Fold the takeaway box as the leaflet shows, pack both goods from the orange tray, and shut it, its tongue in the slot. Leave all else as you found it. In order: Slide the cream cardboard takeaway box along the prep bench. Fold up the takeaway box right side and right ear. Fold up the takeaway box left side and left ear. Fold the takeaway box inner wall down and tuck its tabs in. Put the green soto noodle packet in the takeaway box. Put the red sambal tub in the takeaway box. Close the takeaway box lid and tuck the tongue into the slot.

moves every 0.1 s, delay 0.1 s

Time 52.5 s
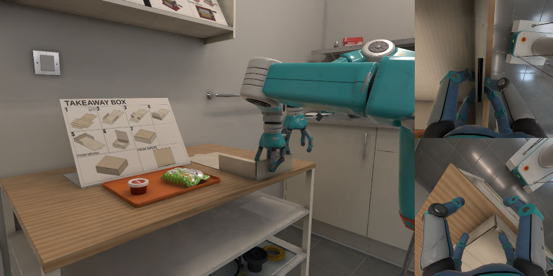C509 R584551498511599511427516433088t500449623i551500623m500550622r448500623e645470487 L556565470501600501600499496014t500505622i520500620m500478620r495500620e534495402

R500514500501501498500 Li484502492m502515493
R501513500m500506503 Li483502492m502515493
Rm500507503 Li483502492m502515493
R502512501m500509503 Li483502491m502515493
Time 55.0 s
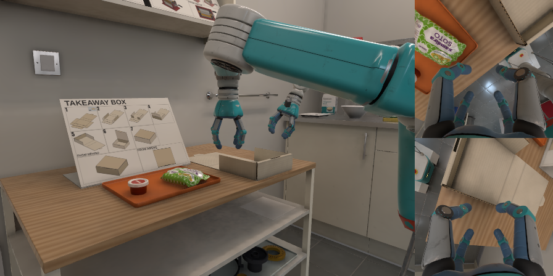C509 R571540516457590490474498596060t500463623i536500623m500536623r463500623e661473497 L515537443500600500567500574060t500536623i537500623m500463623r464500623e515478371

R491495514474542510500e512516510 L487496490500492500500
R490496514471540509500e509519509 L494498496500497500500
R491496514468537507500e506526510
R490495513464534506500e505534509
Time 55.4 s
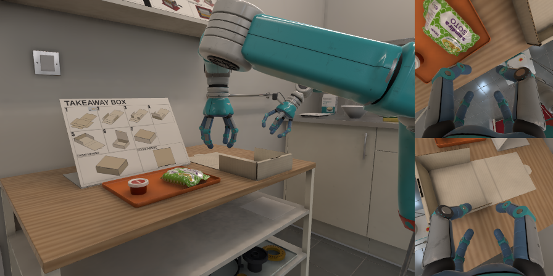C509 R566538523439579489532537587060t500463623i536500623m500536623r463500623e665480502 L510536439500600500558500581060t500536623i537500623m500463623r464500623e513477366

R491496513462532506500e501535508
R490497514461531507500e500533505
R490496513461530507500e500532504
R491496513462530506500e502526502
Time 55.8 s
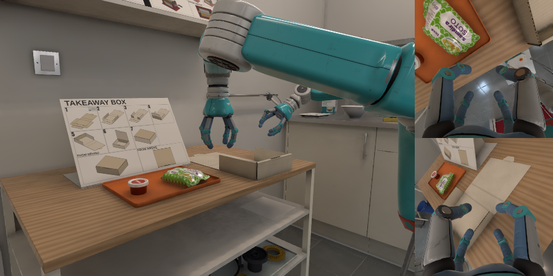C509 R561537528425563481557577530060t500463623i536500623m500536623r463500623e666494505 L510536439500600500558500581060t500536623i537500623m500463623r464500623e513477366

R493497510468525505500e501519502
R495497507478518504500e501513502
R497497504487511502500
hold
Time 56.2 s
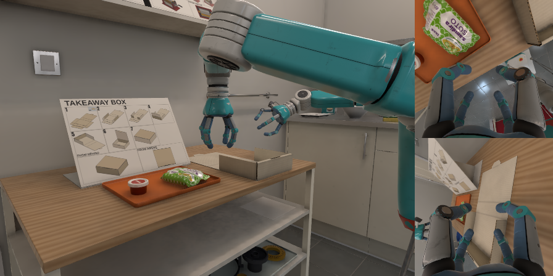C509 R558536533415551484553582477060t500463623i536500623m500536623r463500623e667503506 L510536439500600500558500581060t500536623i537500623m500463623r464500623e513477366

R500498499499501501500
hold
R501499500500500500500
hold
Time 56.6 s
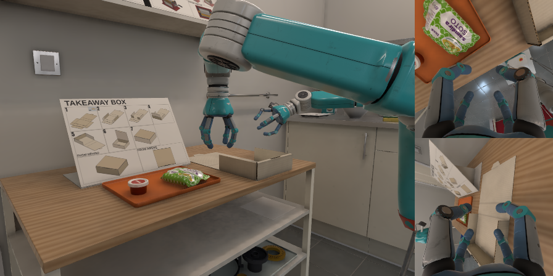C509 R558536533414550485552581474060t500463623i536500623m500536623r463500623e667504506 L510536439500600500558500581060t500536623i537500623m500463623r464500623e513477366

hold
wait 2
R501497497
hold
hold
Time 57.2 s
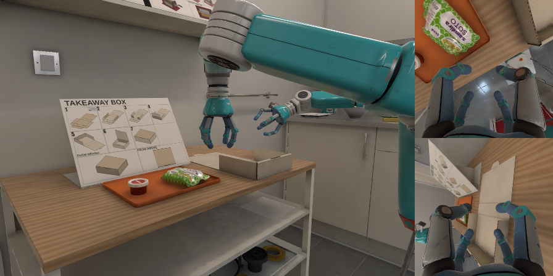C509 R558536532415550485552581474060t500463623i536500623m500536623r463500623e667503506 L510536439500600500558500581060t500536623i537500623m500463623r464500623e513477366

hold
hold
B507500500
B519500500
B532500500
